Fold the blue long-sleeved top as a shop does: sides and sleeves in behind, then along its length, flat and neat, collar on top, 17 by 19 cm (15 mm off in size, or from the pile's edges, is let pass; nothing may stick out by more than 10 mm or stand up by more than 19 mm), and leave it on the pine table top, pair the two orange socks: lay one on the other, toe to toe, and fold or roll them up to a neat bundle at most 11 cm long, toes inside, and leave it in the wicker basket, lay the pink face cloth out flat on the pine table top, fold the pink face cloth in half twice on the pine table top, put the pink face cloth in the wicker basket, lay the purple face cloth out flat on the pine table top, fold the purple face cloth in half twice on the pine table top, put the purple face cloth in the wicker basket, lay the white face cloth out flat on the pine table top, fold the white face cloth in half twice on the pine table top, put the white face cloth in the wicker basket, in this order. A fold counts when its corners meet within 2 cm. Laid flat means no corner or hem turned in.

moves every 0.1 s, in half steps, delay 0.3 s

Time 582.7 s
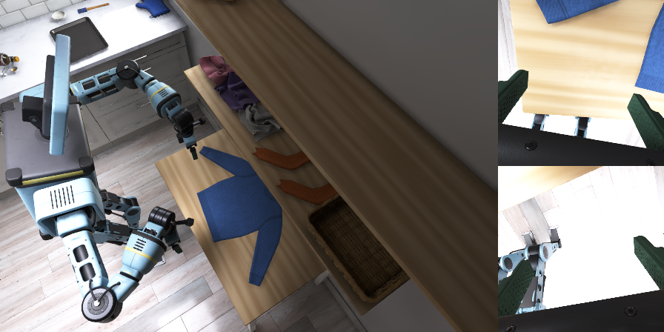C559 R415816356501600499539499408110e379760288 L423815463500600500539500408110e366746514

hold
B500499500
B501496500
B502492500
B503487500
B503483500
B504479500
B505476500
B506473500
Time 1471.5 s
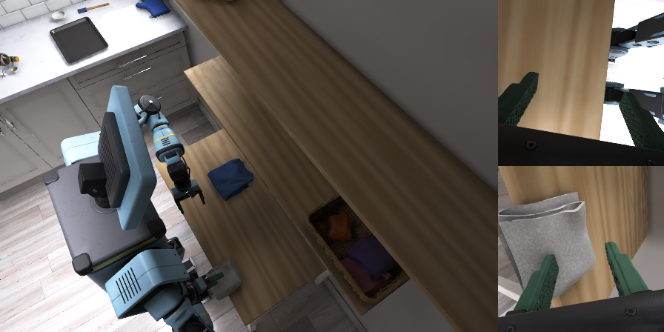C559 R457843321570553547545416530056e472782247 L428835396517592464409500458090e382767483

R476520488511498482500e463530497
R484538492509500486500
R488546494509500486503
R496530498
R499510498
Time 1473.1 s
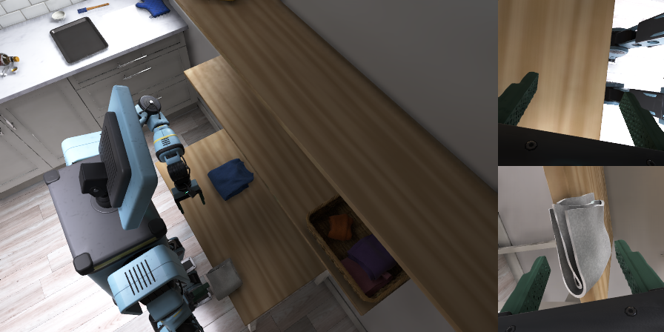C559 R446855315580520557516402512072e454800249 L428835396517592464409500458090e382768483

R536504523
R534500520
R527496517500500500490
R514492509
R504490502500500500486
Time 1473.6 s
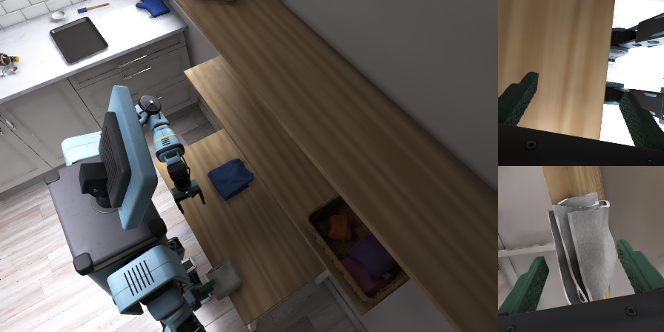C559 R453858320580517557514402510076e457801251 L428835396517592464409500458090e382768483

R497490500
R495490496500500500494
R494492495
R495492496500500500494
R496492498500500503500
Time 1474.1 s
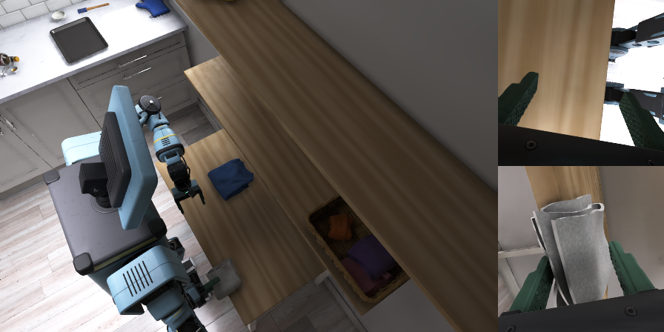C559 R457856322580517557514402510060e458799251 L428835396517592464409500458090e382768483

R500492500498500504494
R501494502496500505500
R501496502496500505496
R507498502496500505500
R509500506
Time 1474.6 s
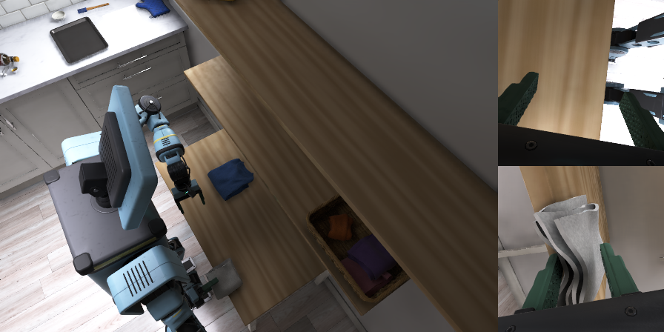C559 R455854321580519557516402511042e459798249 L428835396517592464409500458090e382768483

R506502505498500501500
hold
hold
hold
R500502500500500500495
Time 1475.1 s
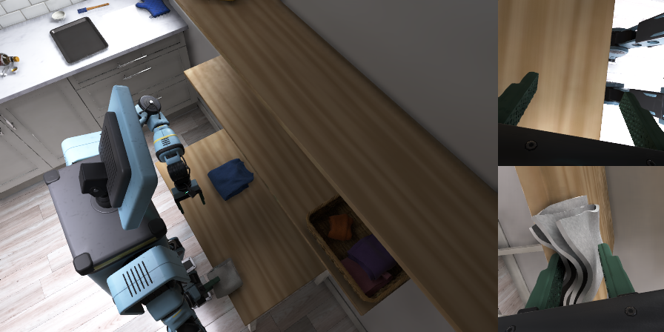C559 R457854322579524556519403514038e460796249 L428835396517592464409500458090e382768483

R499504498498500501489
R499506498
R499506498500500500494
R499506498501500502500
R499506498500500503493
R500506500
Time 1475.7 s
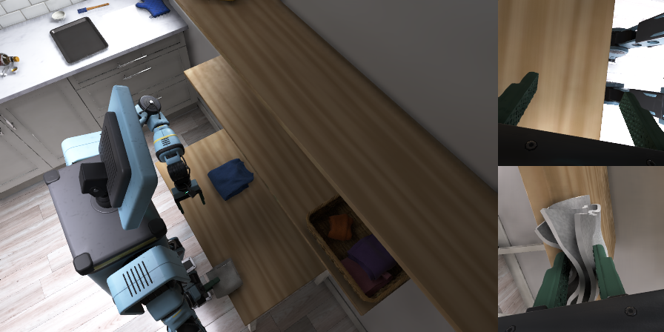C559 R457854322579525556520403515027e460796249 L428835396517592464409500458090e382768483

R500506500500500500492
R499506498500500500500
R499504498498500501500
hold
R500502500
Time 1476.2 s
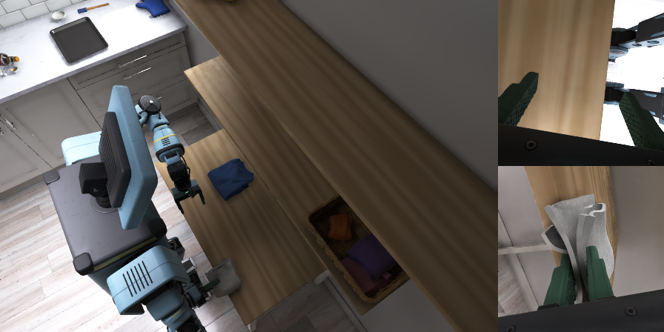C559 R457856322579525556521403514014e459797249 L428835396517592464409500458090e382768483

R500502500500500500490
hold
R499502498498500501494
R499502498498500501494
R500502500498500501494
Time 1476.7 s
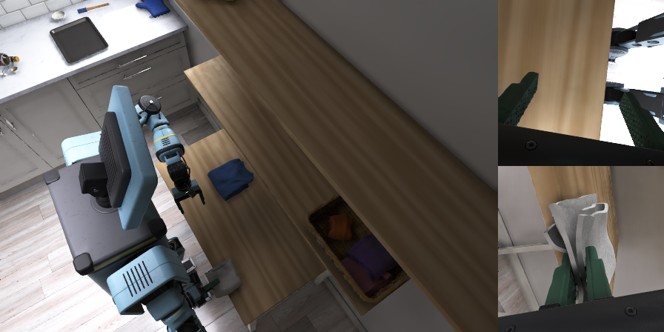C559 R457856322579525556521403514011e459797249 L428835396517592464409500458090e382768483

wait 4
R503484500 L502498499
R507468502 L504494499
R512460506 L507492500500498500500
R513456508 L508492501500498500497
R516452508 L510490500499498498500
R523448508500500500500 L512488499
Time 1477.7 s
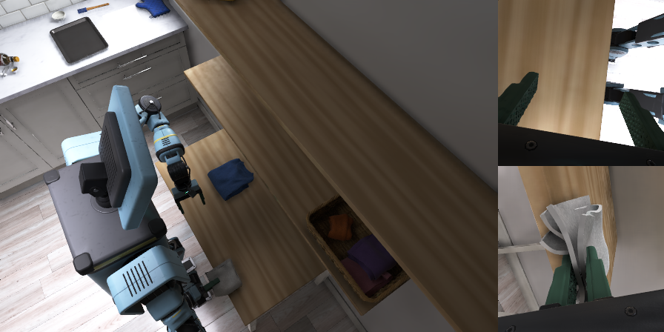C559 R457853322579526556521403515011e460795248 L428834396517592464409500458090e382767483

R529444509e521464487 L517486500498498501500
R531440509500502500500e522460486 L523482501498498501496
R537440510 L526480501499498498500
R542444514498502501500 L527480500499498498497
R545456517498502504500 L530480500497498500500
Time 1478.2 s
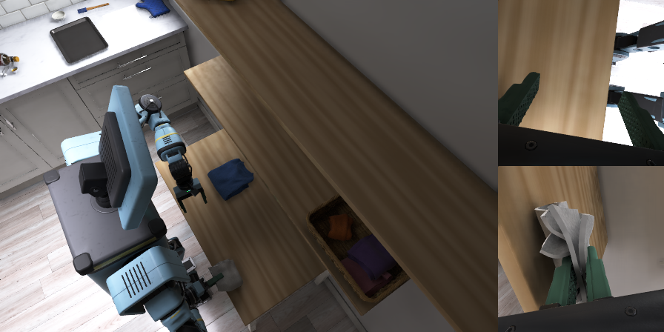C559 R462839324579527556522404515011e464787244 L431831396518591463410500456087e384766483

R550466521498502504500 L536474501497498500497
R560472525496502505500 L540472503499496498500
R570478531495504506500 L544468503499496498496
R574482533495504506500 L548466502496496498500
R575482535494504509500 L551464502496494498497
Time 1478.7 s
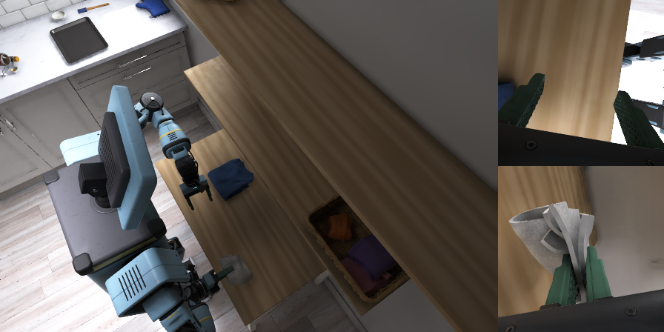C559 R473826328579529554524404516011e469776241 L439825397520590462411500454077e387762482

R571484533491504514500e531474515 L550464503
R565484532487502519500 L550464503499496498497
R561486530483500525500 L550466503499496498500
R559486526483500527500 L550464503499496498497
R553484521482500530500 L547462503499496498500
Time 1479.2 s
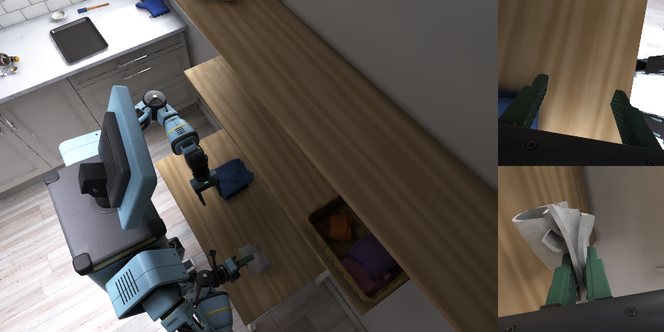C559 R495820338579538549533408520011e475770244 L453815397522589461413500450070e393757480

R542482517481500531500 L543462501499496498500e522476489
R534474510481500531500 L538464497499496498500e523476488
R525464504482500530500 L534464495500496500500
R519456499482500530500 L528462494500496500500
R514448495482500530500 L524456492500496500500
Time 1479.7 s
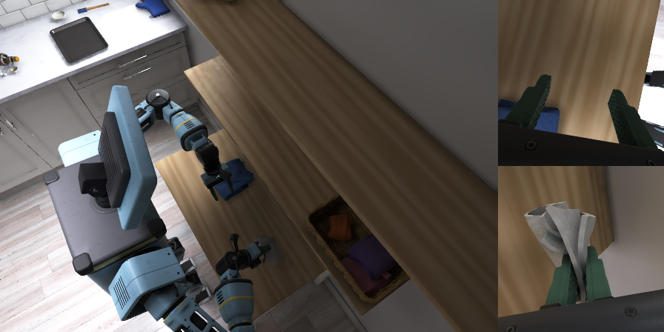C559 R509816344568561541552421532011e482763248 L464806398525589461415500447064e400752477

R507440490486500525500 L519450491499494498500
R505430486489500518500 L513442491499492498500
R504420482492500513500 L509432489499492498500
R504420482494500512500 L509430489499494498500e509458491
R502452489 L505456494
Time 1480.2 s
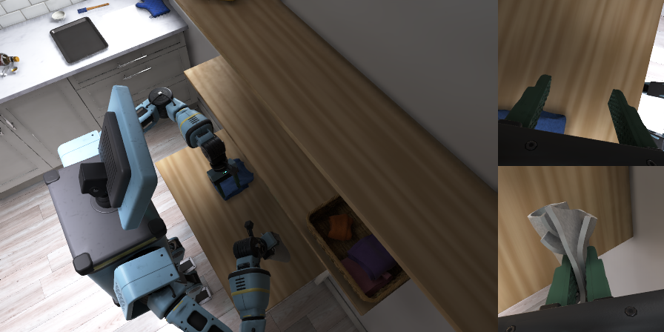C559 R515802344547583529571444543011e487754251 L473793396527588461417500444064e405746474

R499484496 L502486499500498500500
R500500500
R500500500498500501500
hold
hold
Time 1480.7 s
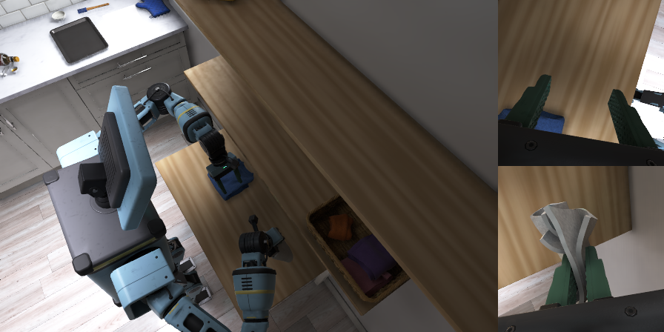C559 R516786341541588526575452546011e487749251 L474780394529588462420500440064e406739472

R506464491498502504500 L505472496500498500500
R511424482 L510446493500494500500
R515408477498502501500 L509438491499492498500
R517412473499504498500e496470491 L507446492498494501500
R519410471500504497500 L508448494500494500500
